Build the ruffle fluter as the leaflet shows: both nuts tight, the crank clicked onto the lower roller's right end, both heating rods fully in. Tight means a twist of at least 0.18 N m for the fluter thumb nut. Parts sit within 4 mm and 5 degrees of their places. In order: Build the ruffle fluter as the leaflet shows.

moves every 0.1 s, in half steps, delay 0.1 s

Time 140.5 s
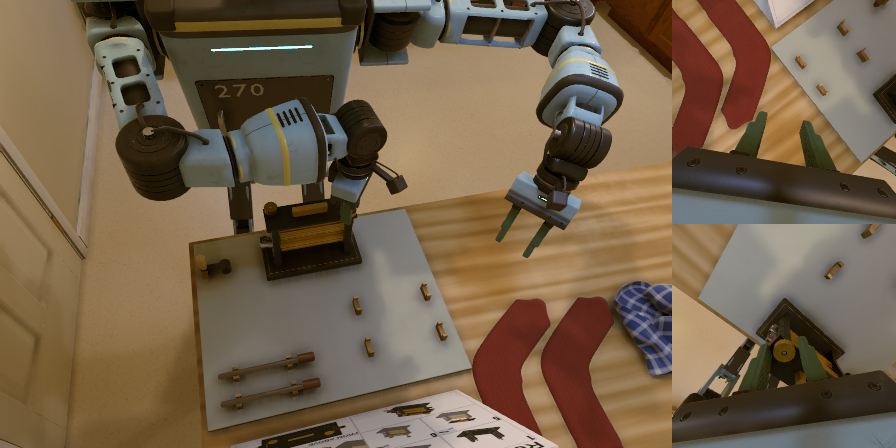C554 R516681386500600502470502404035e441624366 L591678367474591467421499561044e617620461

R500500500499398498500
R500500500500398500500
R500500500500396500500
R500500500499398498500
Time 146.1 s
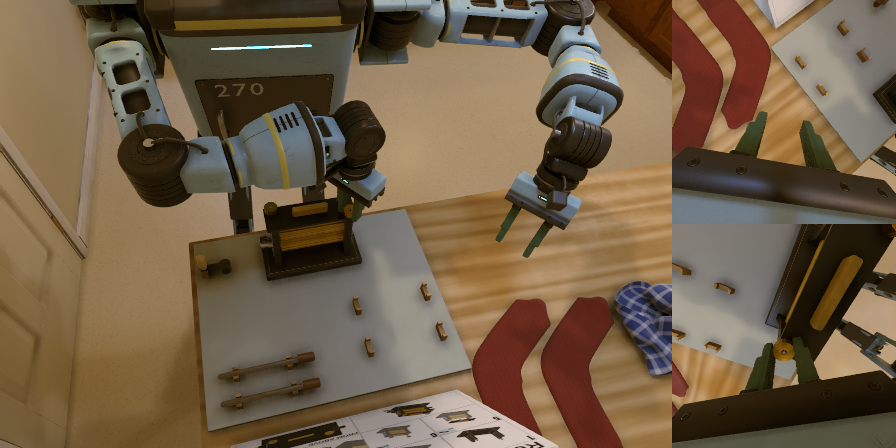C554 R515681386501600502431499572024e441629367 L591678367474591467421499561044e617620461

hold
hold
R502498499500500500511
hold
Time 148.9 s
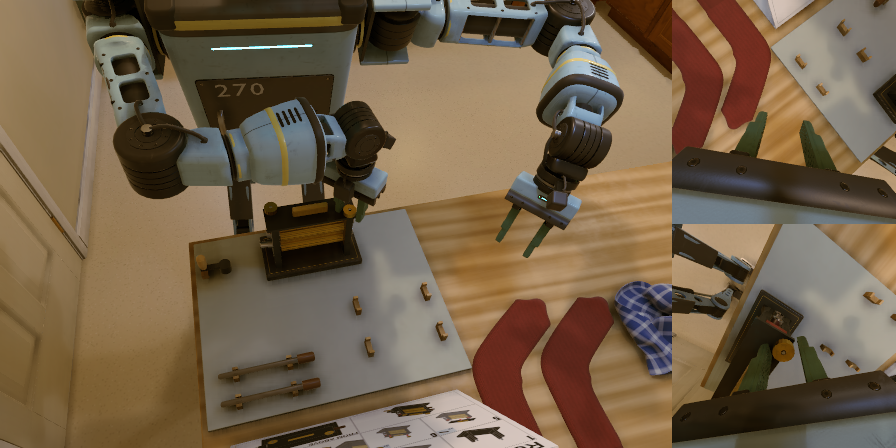C554 R515681386501600502590500457035e441623366 L591678367474591467421499561044e617620461

R500500500500478500500
hold
hold
R500500500500500500465
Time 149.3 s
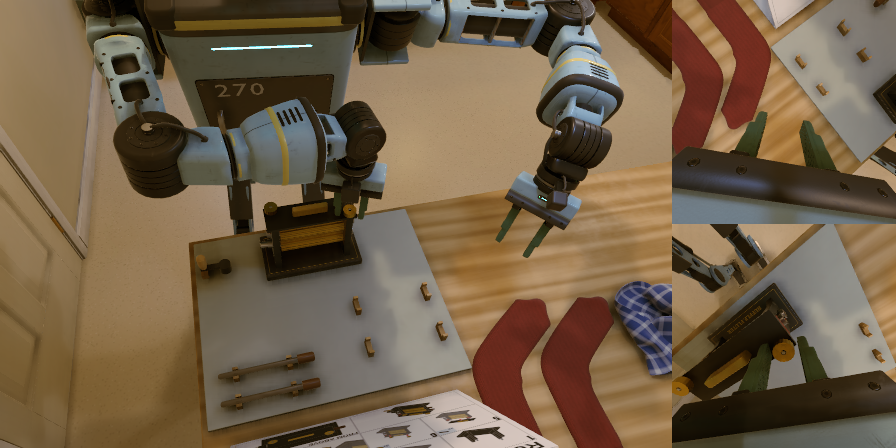C554 R515681386501600502598500483035e441623366 L591678367474591467421499561044e617620461

hold
hold
hold
R500500500500508500500
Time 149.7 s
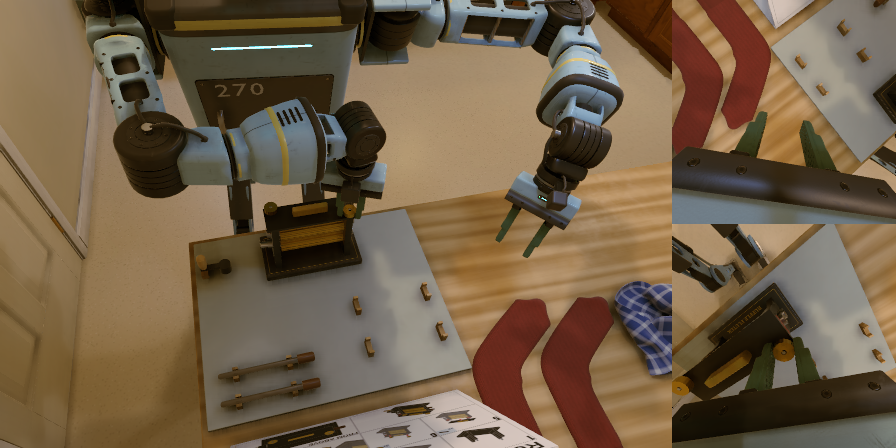C554 R515681386501600502599500483025e441623366 L591678367474591467421499561044e617620461

R500500500500540500500
R500500500500572500500
R502500499500588500500
R502500499500590500500
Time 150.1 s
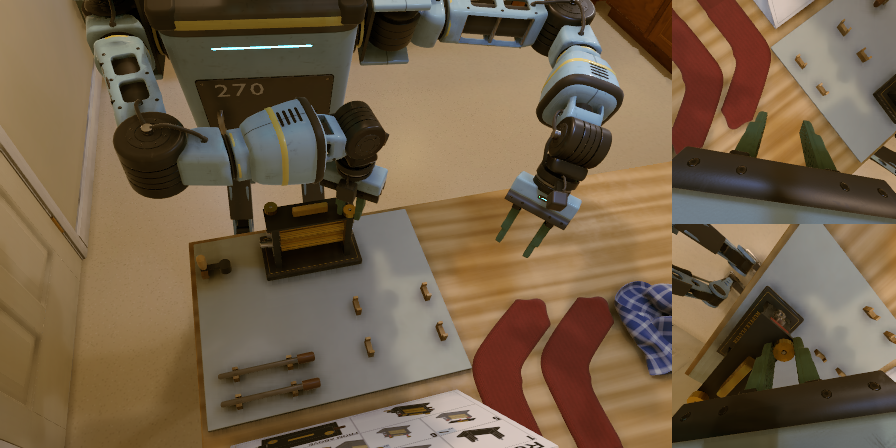C554 R515681386501600502590500456025e441623366 L591678367474591467421499561044e617620461

R502500499501590502500
R502500499501592502500
R502500499501590502500
R502500499500590500500
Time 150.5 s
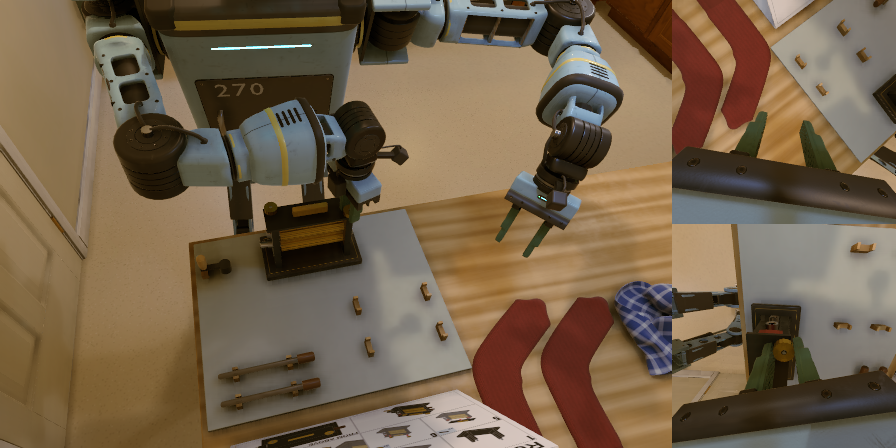C554 R515681386501600502541501409025e441624366 L591678367474591467421499561044e617620461

R502500499500592500500
R502500499501586502500
R502500499501552502500
R502500499500518500500
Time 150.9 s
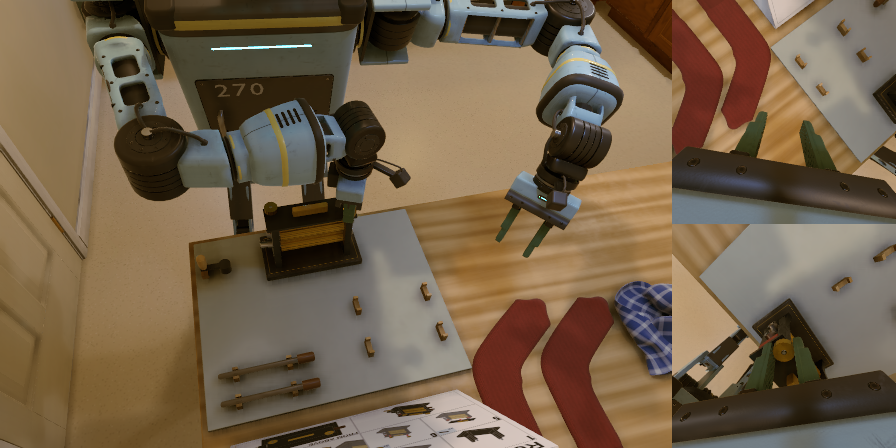C554 R515681386501600502476502403025e441625366 L591678367474591467421499561044e617620461

hold
hold
R502500499500546500500
R502500499500582500500
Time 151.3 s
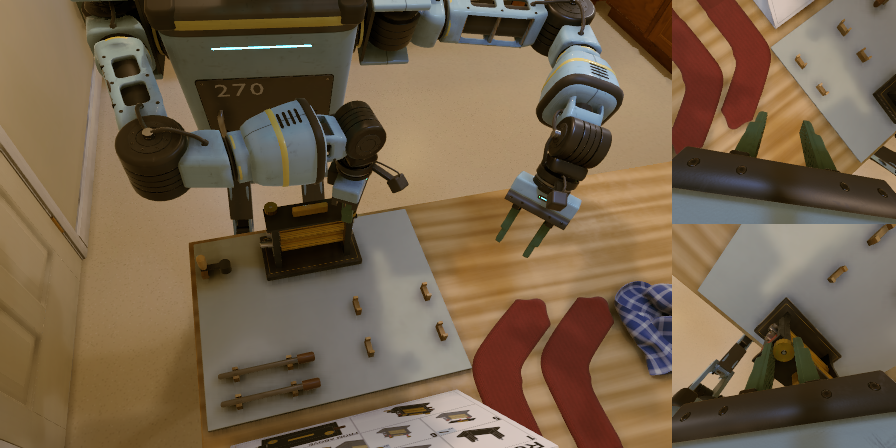C554 R515681386501600502469502405025e441625366 L591678367474591467421499561044e617620461

R502500499500562500500
hold
hold
hold
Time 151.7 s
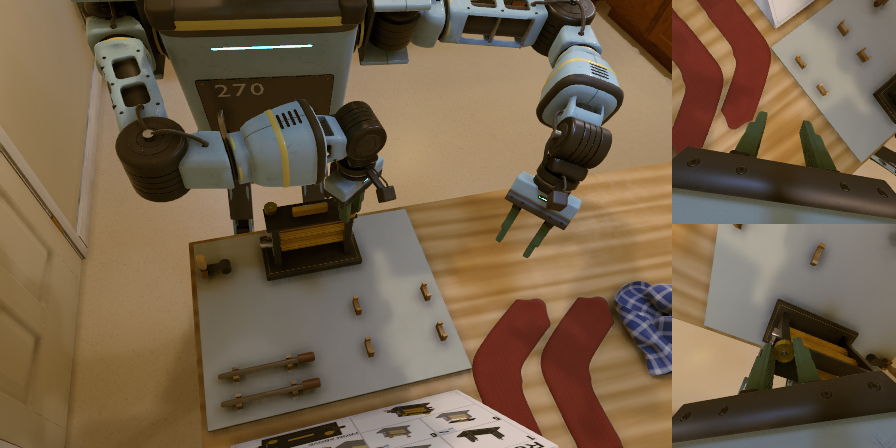C554 R516681386501600502434502425025e441625366 L591678367474591467421499561044e617620461

R501500502500546500500
R501500502500582500500
R501500502500562500500
hold
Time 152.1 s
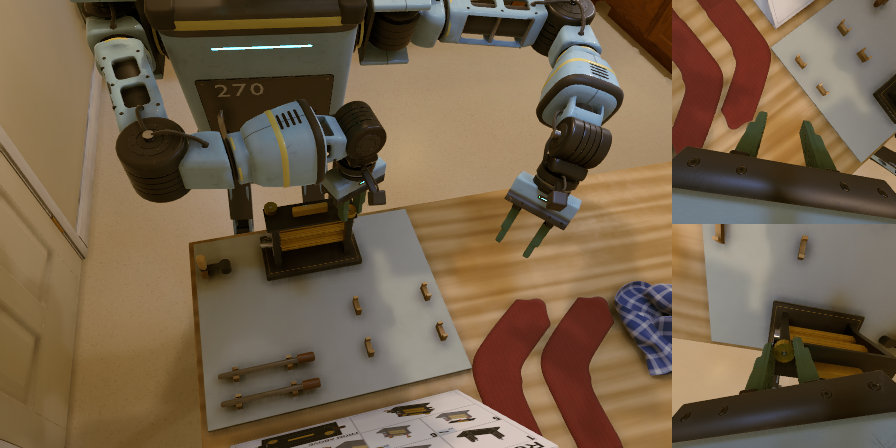C554 R515681386501600502415502447025e441626366 L591678367474591467421499561044e617620461

R501500502500508500500
hold
hold
R501500502502502499511
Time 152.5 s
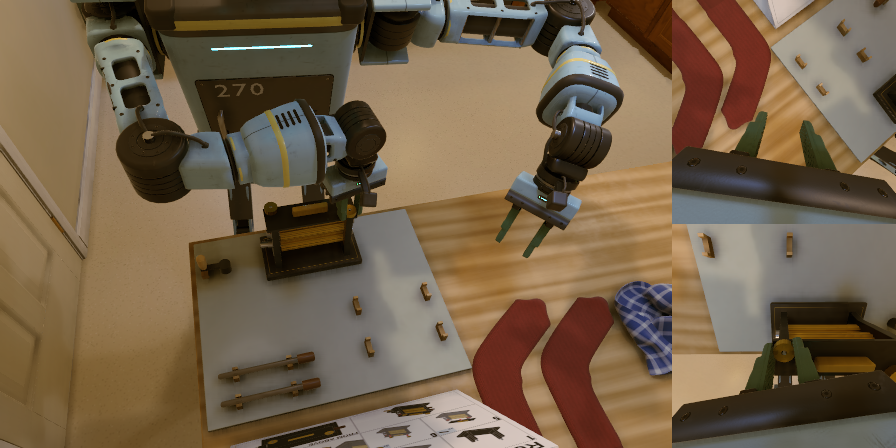C554 R515681386501600501410501456025e441626366 L591678367474591467421499561044e617620461

hold
R500500500500502500500
hold
R500496500
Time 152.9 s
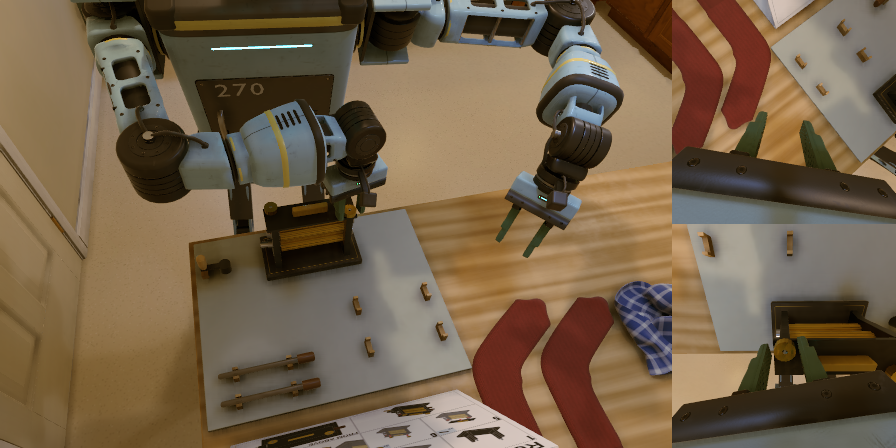C554 R516681387501600502410502457036e441626366 L591678367474591467421499561044e617620461

R500482500
R497468499500498500508
R486458497501492502500
R470456495504482505500
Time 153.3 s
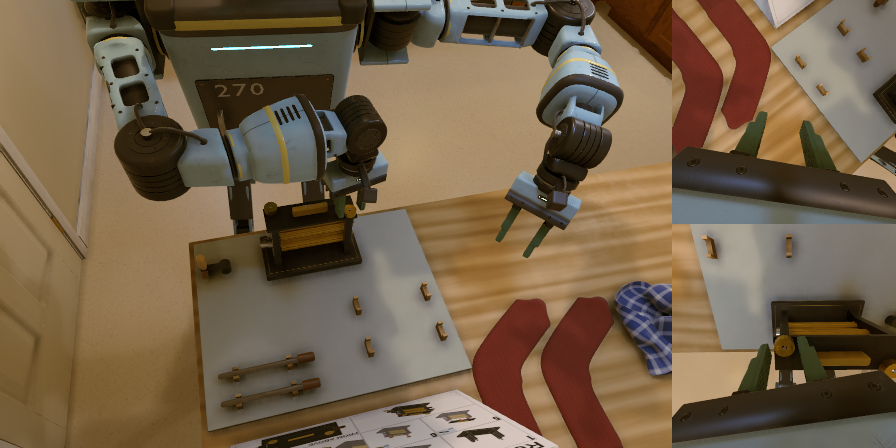C554 R515677386501600502410502456041e441624366 L591678367474591467421499561044e617620461

R438474485505476507500
R408496480505470509500
R395506479505468509500
R392506477505468509500
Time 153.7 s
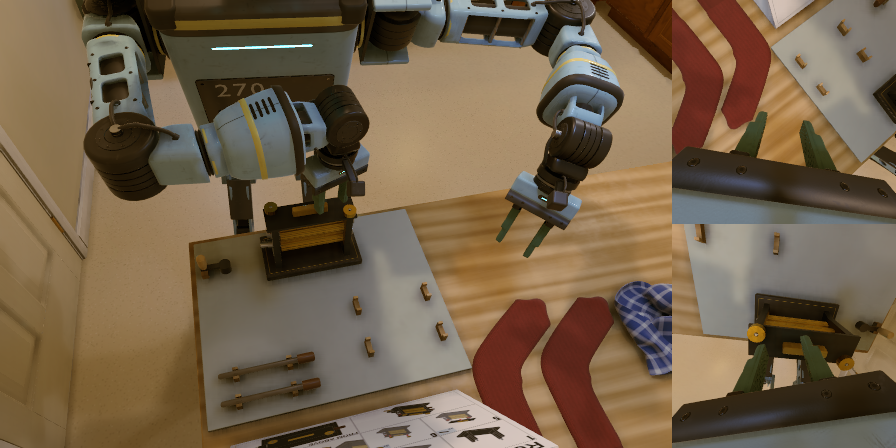C554 R503672384496600504419500441044e431621362 L591678367474591467421499561044e617620461

R392508477505468509500
R393508479505468509500
R393512479505468509500
R397518478506466510500e413494502
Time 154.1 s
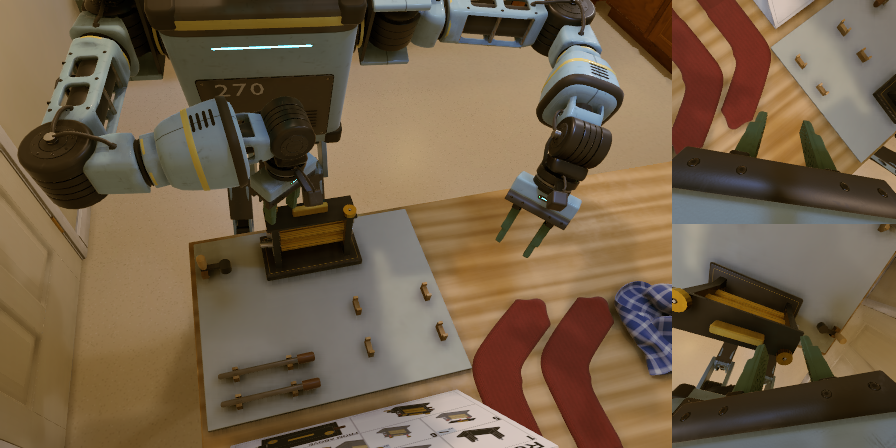C554 R479673379490599506436498424044e410622359 L591678367474591467421499561044e617620461

R410532479506466510500e429488504
R425546484506466510500e443502507
R446564489505464509500e466524507
R463578493505464509500
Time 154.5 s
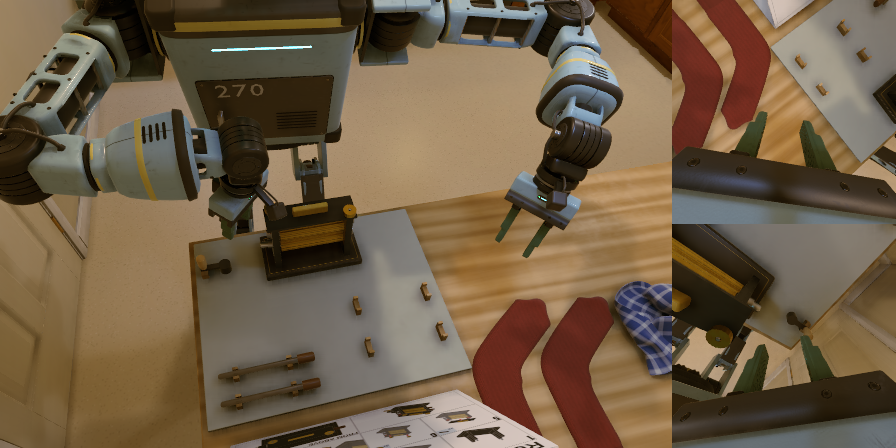C554 R459680375482598507457498410044e394622361 L591678367474591467421499561044e617620461

R480588497505468509500
R492582497505474507500
R497566499504480505500
R500546500501486504500
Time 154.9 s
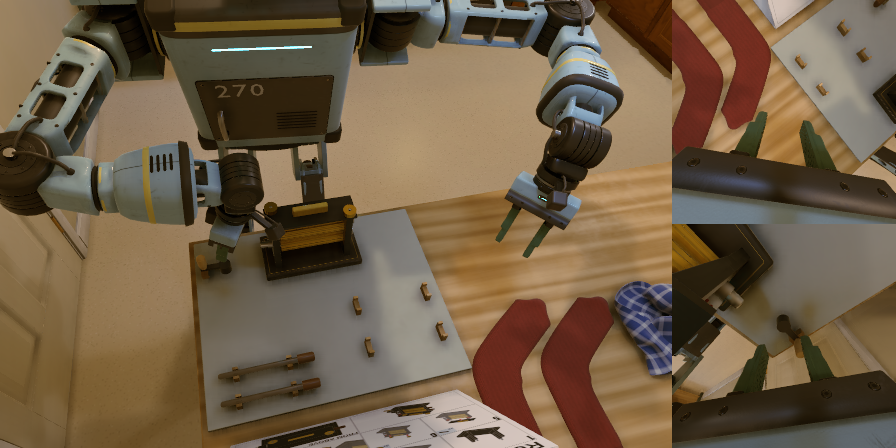C554 R454698374475597505481500402044e393631361 L591678367474591467421499561044e617620461

R500524500500492500500
hold
hold
hold
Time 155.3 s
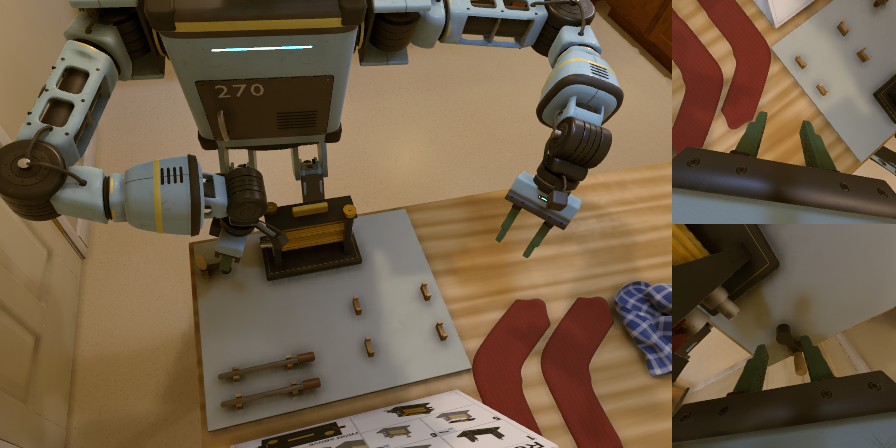C554 R454705374473596504488501401044e394634362 L591678367474591467421499561044e617620461

R496514501
R492530501
R488538502502502499500
R488538502
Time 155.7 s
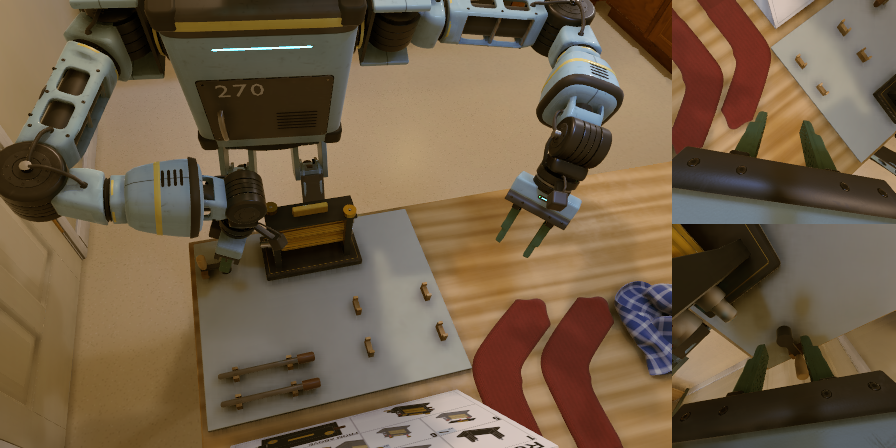C554 R453708375473596504487501401044e394636362 L591678367474591467421499561044e617620461

R490534502
R494528500
R496518501
R498510501
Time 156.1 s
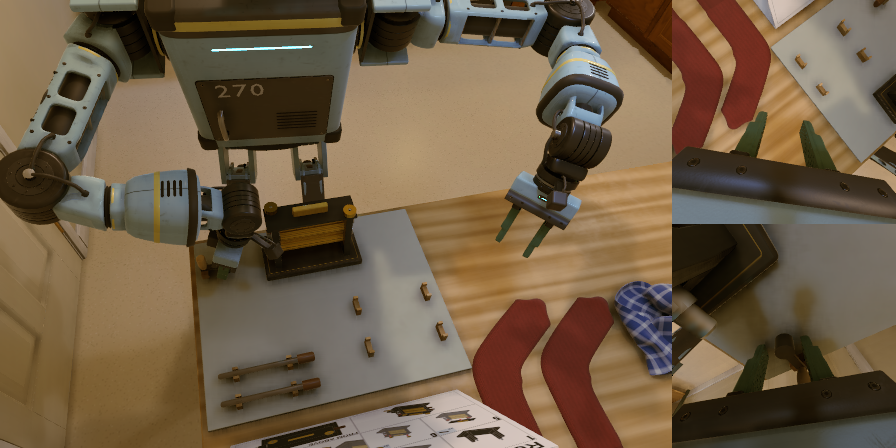C554 R451715375474596505487502401044e392640363 L591678367474591467421499561044e617620461

hold
hold
R500500500500500500460
R500500500500500500460
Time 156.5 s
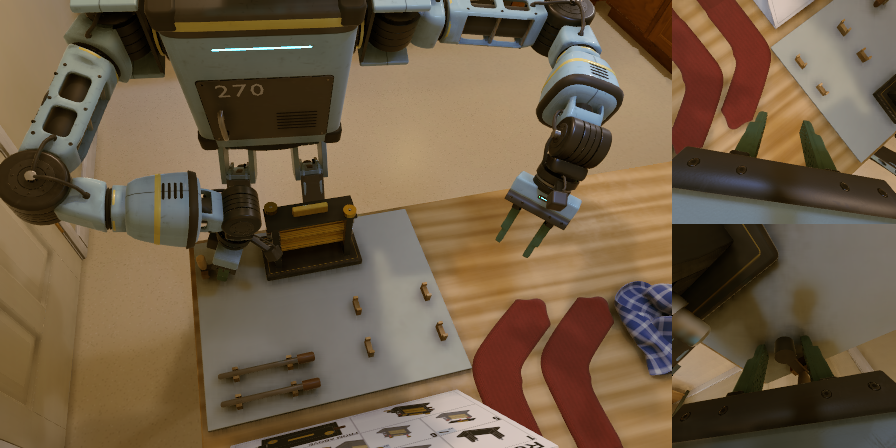C554 R450716375474596505487502401044e392640364 L591678367474591467421499561044e617620461

R500500500500500500465
hold
hold
hold
R498484501
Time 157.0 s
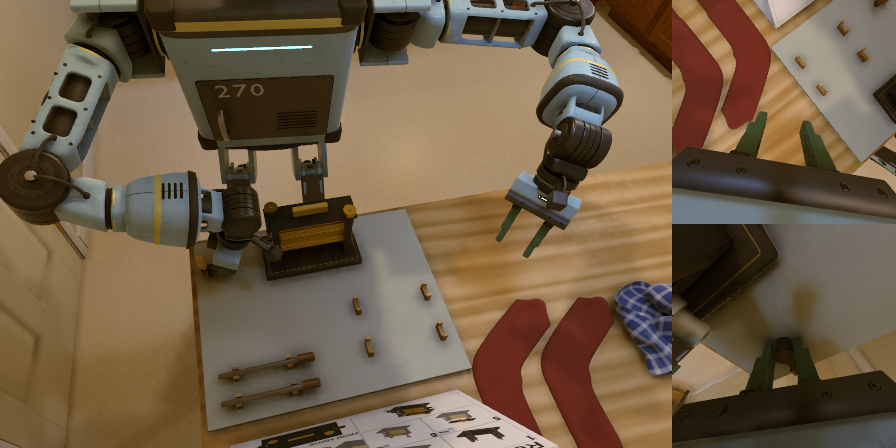C554 R450716375474596505487502401024e392641364 L591678367474591467421499561044e617620461

R498470501
R502464499502500493500
R503470501503500486500
R505478502506500476500
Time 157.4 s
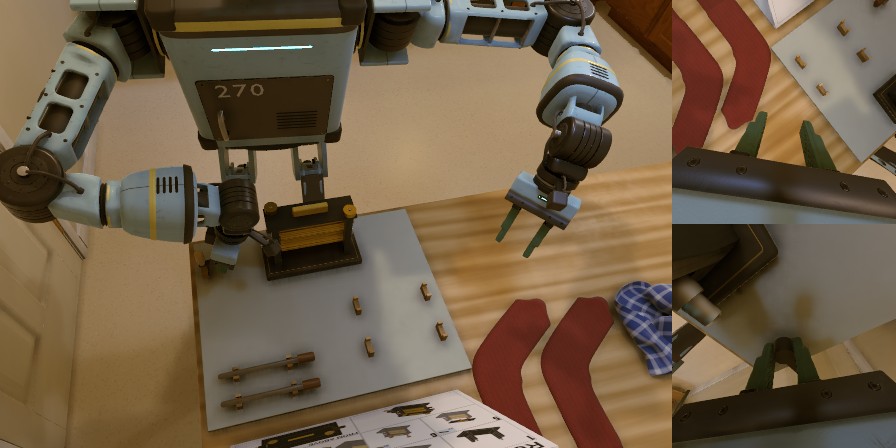C554 R450711375476597505487502401024e390638363 L591678367474591467421499561044e617620461

R507486502509500469500e442494516 L496500500500500500484
R510490503510500464500e437498520 L475498503500504500500
R510490503510500464500e437502525 L453496506500510500500
R510490505510500464500 L428494509500516500500
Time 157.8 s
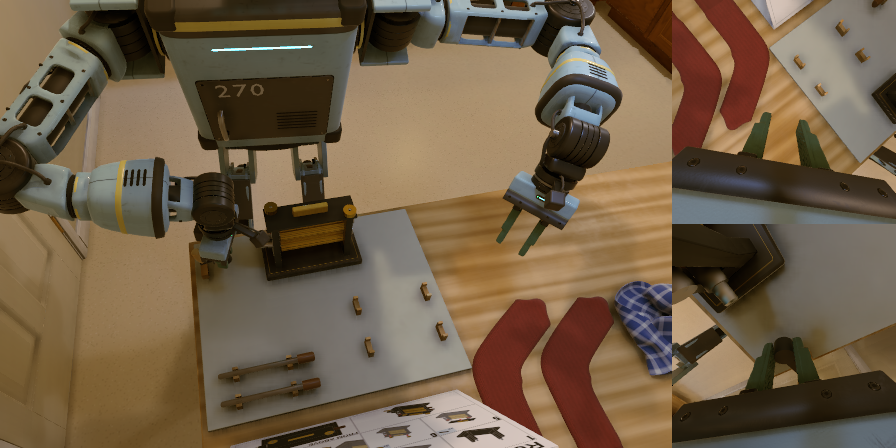C554 R452707375497599510488510401024e379637367 L589678367474591468421499562028e617620461

R512490504510500464500 L408492512500518500500
R513492506510500464500 L398494514500520500500
R515492505508500465500 L396492515500522500500
R517494506507500463500 L394492515500522500500
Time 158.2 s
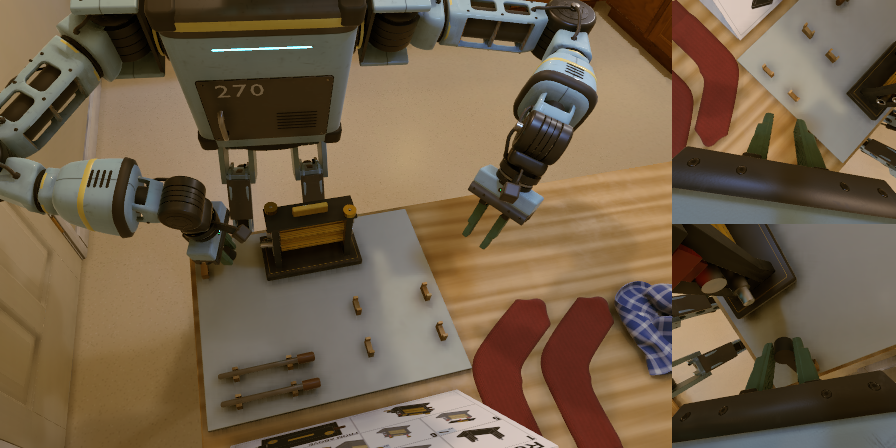C554 R455705376524596517492519402024e366639373 L570676370470591471430500571028e617622457

R517494506509500462500 L394492514501522502500
R518494508510500464500 L392492514501522502500
R517494506508502465500 L394492514500520500500e485516429
R515496505508502465500 L394492515500520500500e480514422
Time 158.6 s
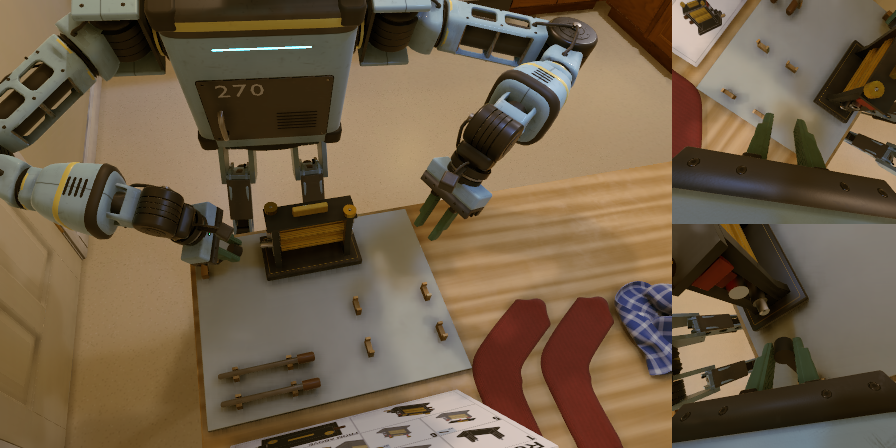C554 R458704377549584522498526403024e358643381 L547674373465591477443499582028e615626445

R515496505509500462500 L394490515500522500500e474516416
R515498505509500462500 L394492515501522502500
R514496503508500465500 L394490514501522502500
R510498505510500464500 L392492514500522500500
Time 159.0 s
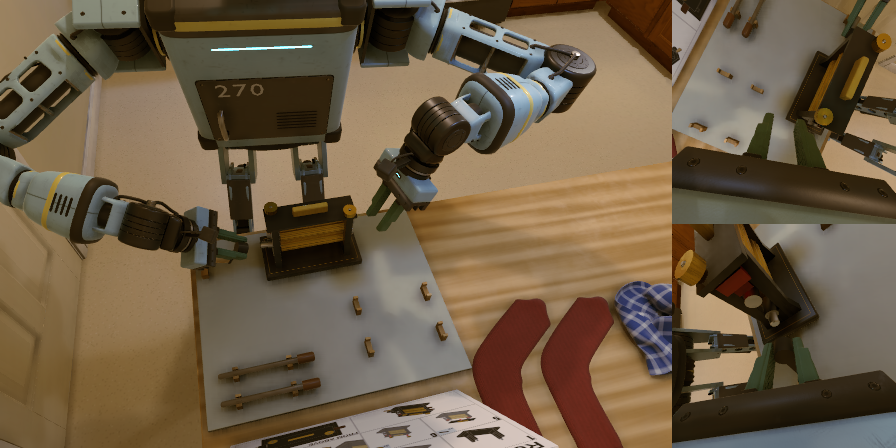C554 R462703378570567525505531405024e353648388 L524672376462591482457499590028e610630427

R508498505509500462500 L398494518500522500500
R508500503507500463500 L418502532500520500500e453510435
R507500502508500465500 L445510545500516500500e470508460
R504500500507500469500 L474512544500510500500e489508487
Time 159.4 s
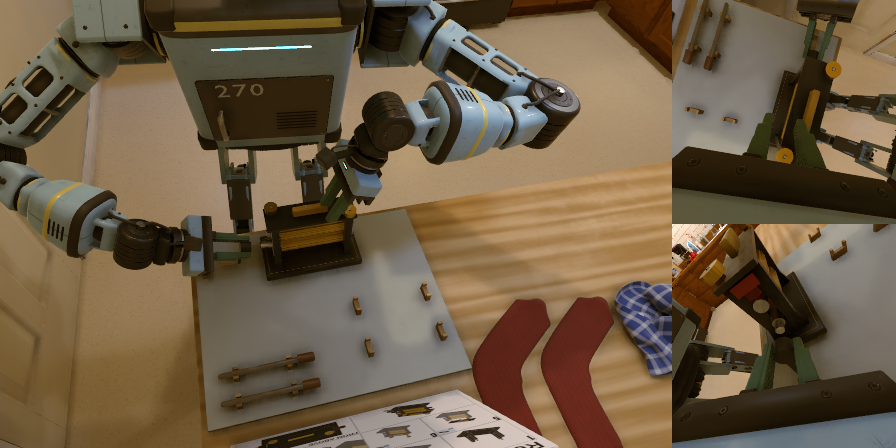C554 R463703379585544529514533407024e351656395 L502672381460591489472499596028e598633408

R503500501505500474500 L497514536500506500500
R502498499502500484500 L503508518
hold
L500500500
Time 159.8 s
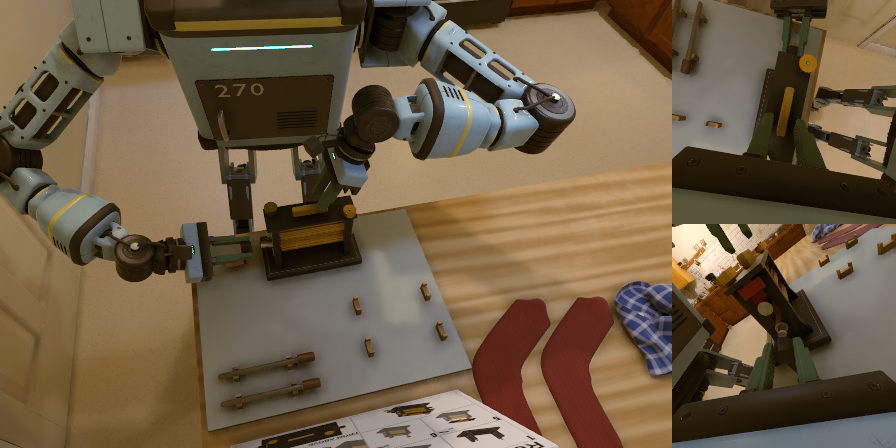C554 R464703379592526530520534408024e352664400 L500674389460591490477500597028e597635407

hold
R501500502
R505500502500498504500 L500508500
R510500505500498506500 L499518498
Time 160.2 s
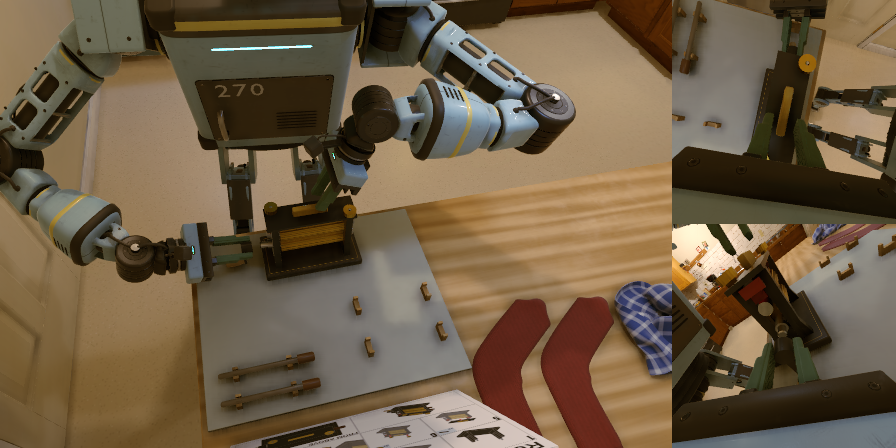C554 R464703379592526530520534408024e352664400 L499674389460591491477500597028e597635408

R514498503498496507500 L499524498
R512498504498496507500 L499522498501500502500
R510498505500498506500 L500520500
R510500505 L500520500
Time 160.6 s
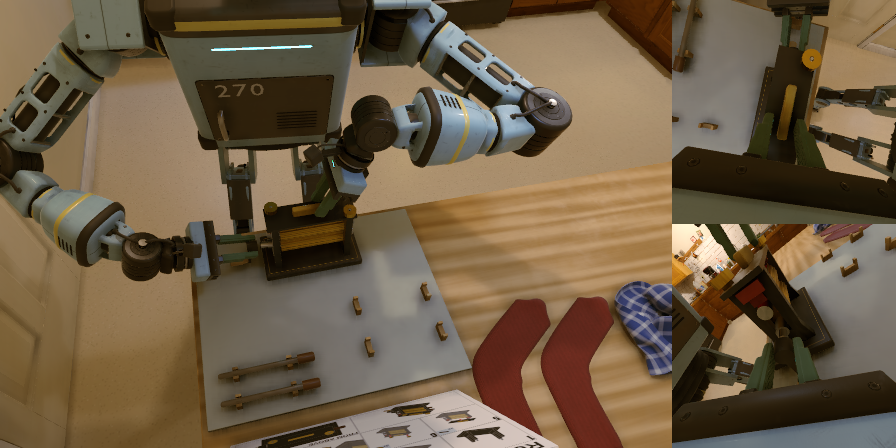C554 R467703380589531532521534408024e354663397 L499679388459591491477499597028e597638408

R510500503 L500516500
R509500501 L500512500
R510500503 L500514500
R512500504 L500518500
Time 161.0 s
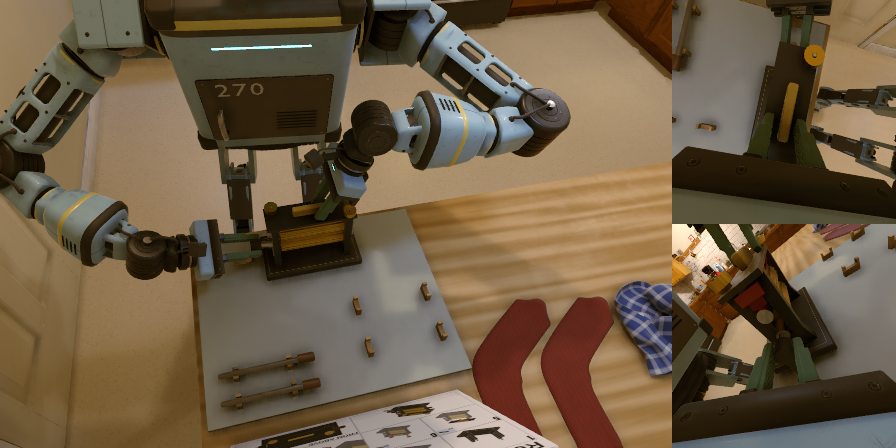C554 R469703380589532532521535409024e355663396 L499681388459591491477500597028e597639409

R514502503
R512502504
R512502504
R512502504
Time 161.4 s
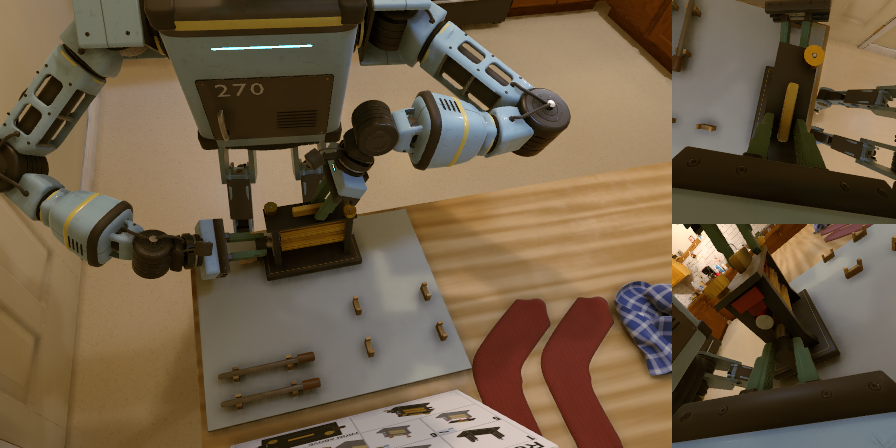C554 R471703381589531532520535409024e356664395 L499681388458590490477500597028e597639410

R514500503
R517500504499498503500e509496486
R522500507e511498485
R524500508e513504489
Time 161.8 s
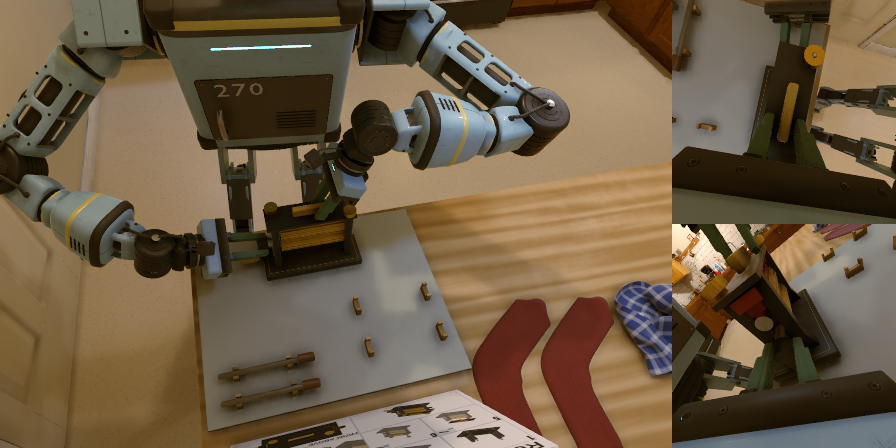C554 R472703381589532532520535409024e357663394 L499681388459591491477500597028e597639410

Re512506493
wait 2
R523500508
hold
R516500507
R506500504
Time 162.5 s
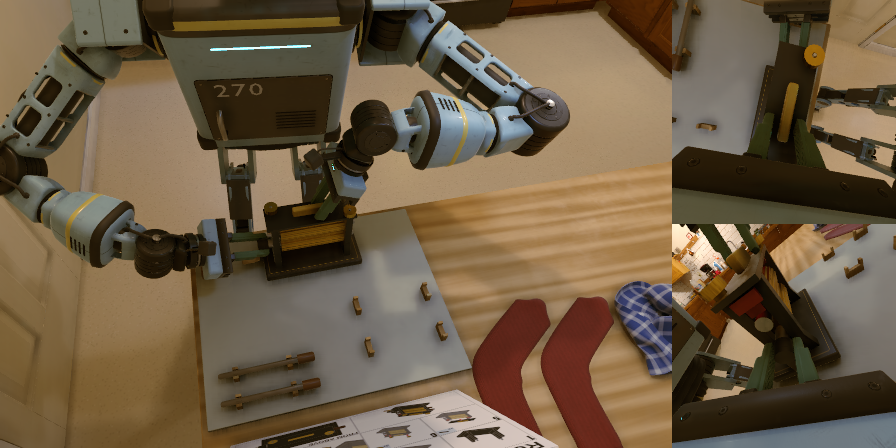C554 R472703381589533532520535409024e357663393 L499681388459591491477500597028e597639410

R499500503
R492500501
R491500499
hold
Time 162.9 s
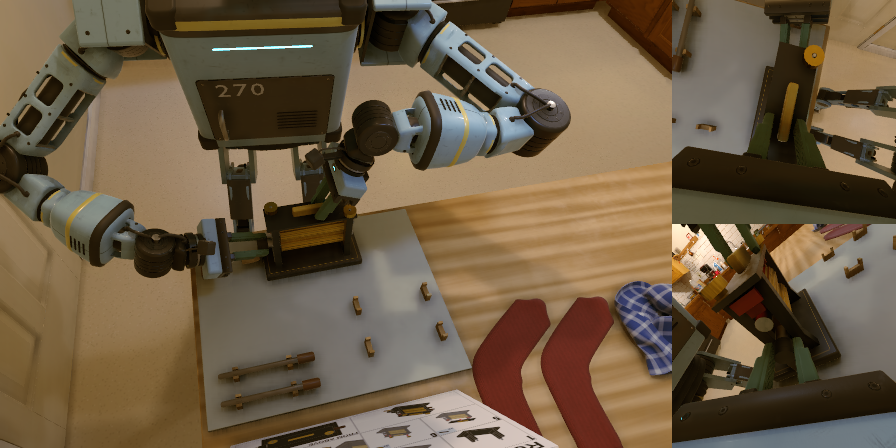C554 R472703381589533532520535408024e357663394 L499681388458590490477500597028e597639410

hold
R498500501 L501502502
R500500500500498500510 L500484500501500497506
R501500502 L498460494
R498500501 L498448484498500501500
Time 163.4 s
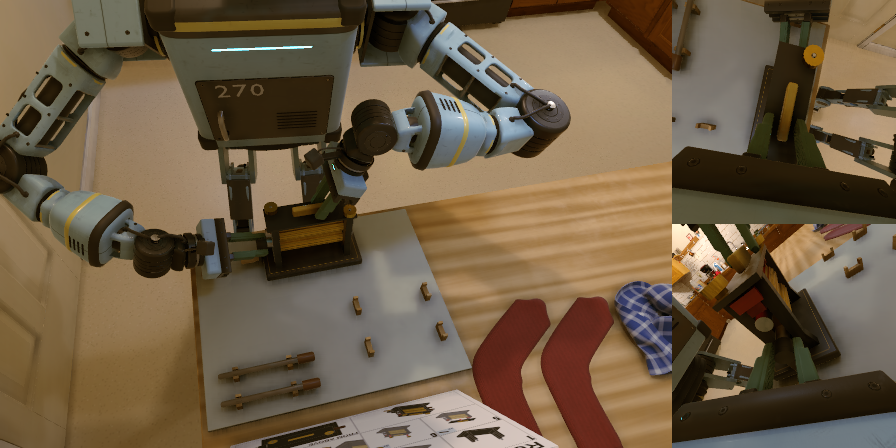C554 R472703381589533532520535408024e356663394 L499680388459591491477499597028e597639409

R487496494 L493460455498500505500e495476487
R472490487500500500510 L491482426496500512500e495492491
R461486483 L491514411492502518500e500518504
R456484481501502502500 L495544410489502521500e501538514
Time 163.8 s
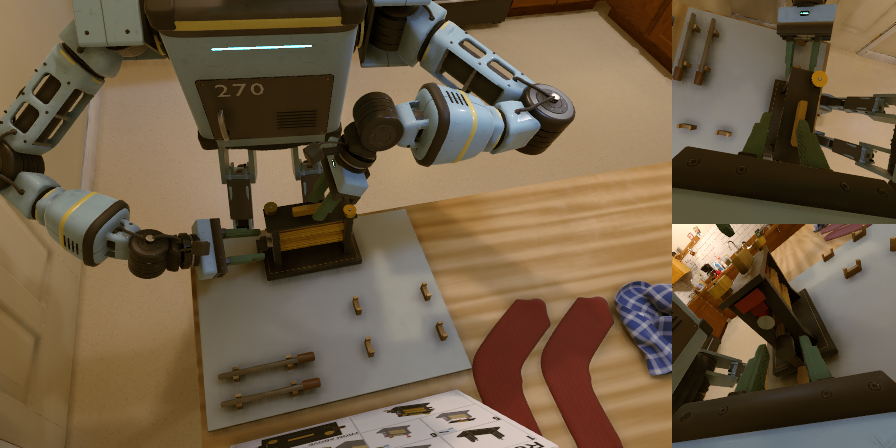C554 R469702380589533532521534408044e355661395 L498671379455589489477500597034e596635406

R457480472498508511500 L499556410490500523500
R461478466493516522500 L500558412490500523500
R461478461491520527500 L497558411488500524500
R461478460492520529500 L497558411488500524500
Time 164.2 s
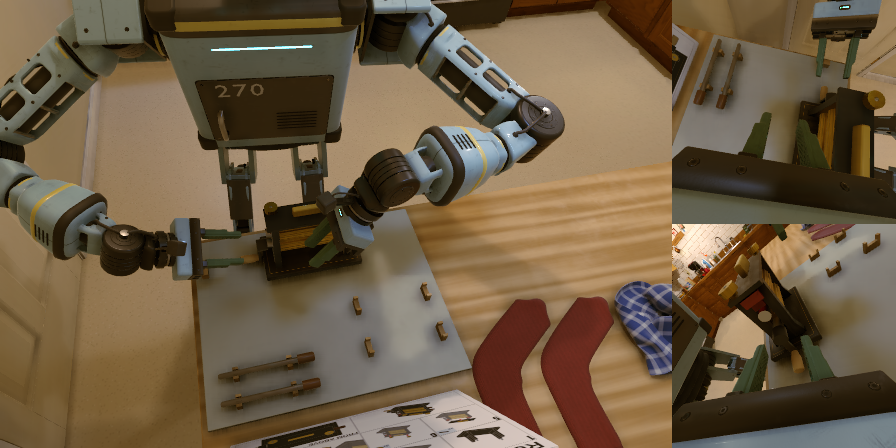C554 R459697374588541526512534407044e348653397 L497682360441579484478503597034e595643409

R461476460494520528500 L499558410488502524500
R461476460494520528500 L499558410488502524500
R461476460492520529500 L499556415488500524500
R459474460492520529500 L498550423489500521500
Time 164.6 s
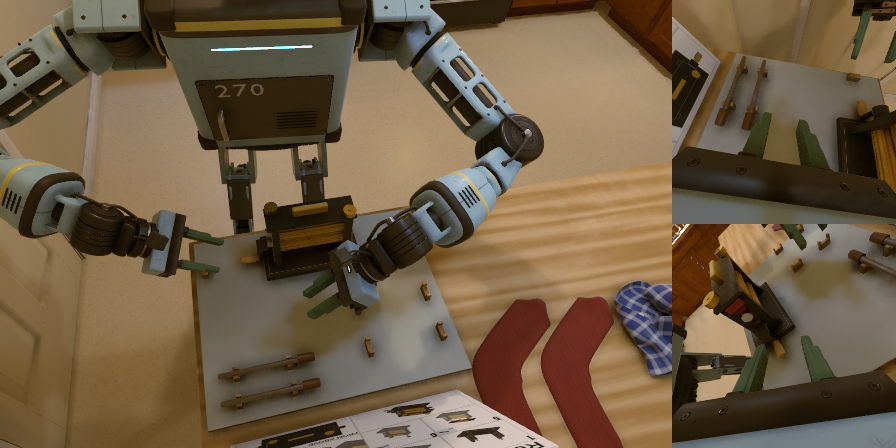C554 R451692365580560510491529405044e342641397 L496694340427566479478507597034e589654408

R459474460494520528500 L500540440491500516500
R459474460494520528500 L499528458494500513500
R459474460492520529500 L499516477
R459474460492520529500
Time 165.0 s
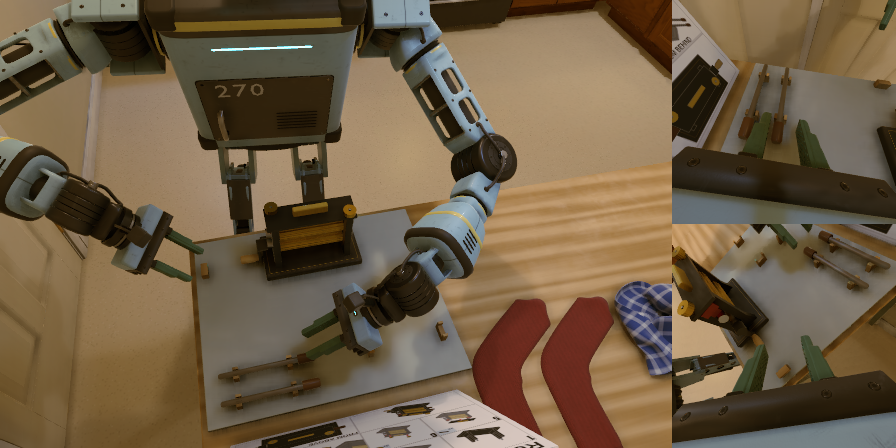C554 R442686357566575496471520406044e340633397 L496703327419554476478510597034e579663405

R457472461492522529500e501470491
R458474463494520528500
R463476465495518526500
R469480471495514519500
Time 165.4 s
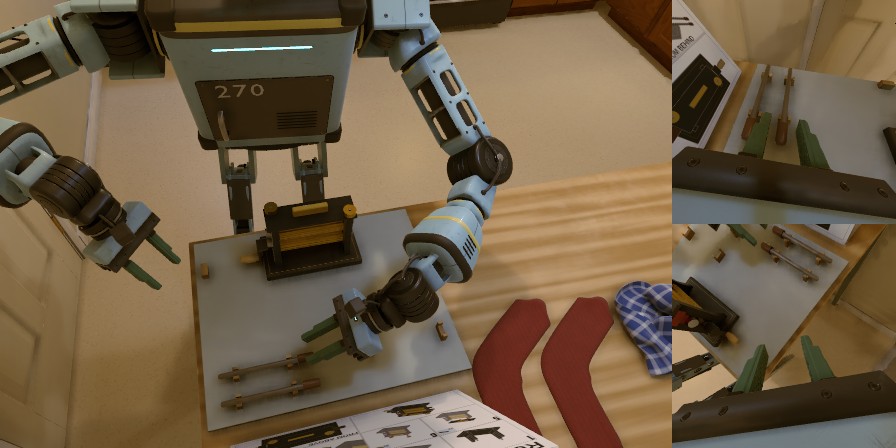C554 R432680348547587483454507412044e340627395 L496704326419553476478510597034e579664405

R483488483496508512500
R494496496
hold
hold
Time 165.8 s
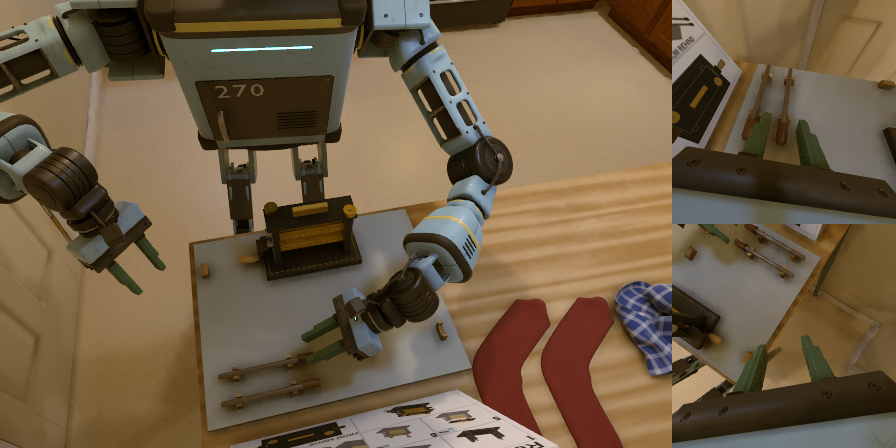C554 R428677345537590478447500415044e341625394 L496704326419553476478510597034e579664405

hold
hold
R500502500
hold
R500502500
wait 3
L497514497
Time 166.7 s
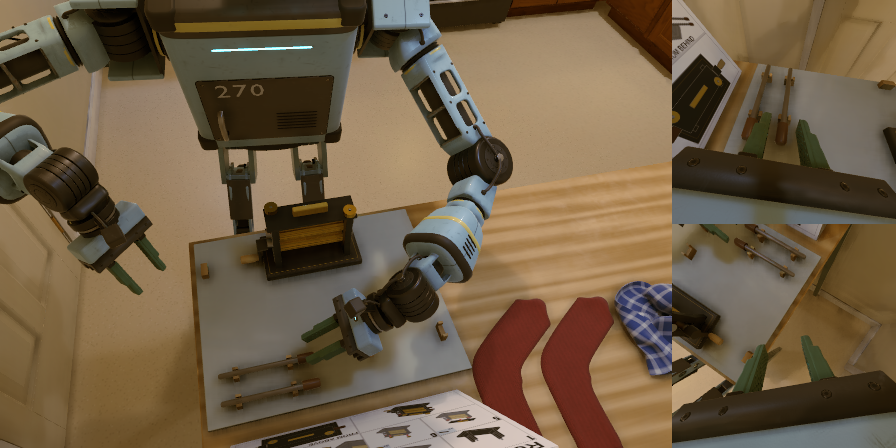C554 R428677345537590478447500415044e341625394 L496704326419554476478510597034e579664405

L492528497500498500500
L490536497
L493538498
L496534500
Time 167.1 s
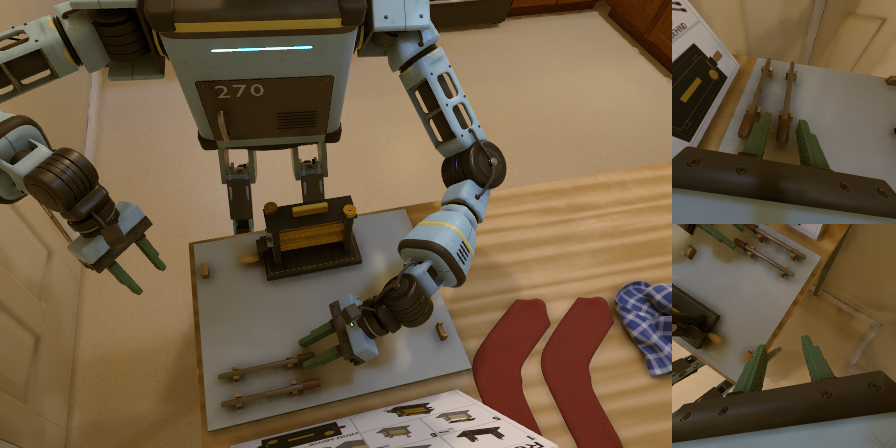C554 R428677345537590478447500415044e341625394 L494710325419553475477510597034e576666405

L496526500
L497518499
hold
L500502500
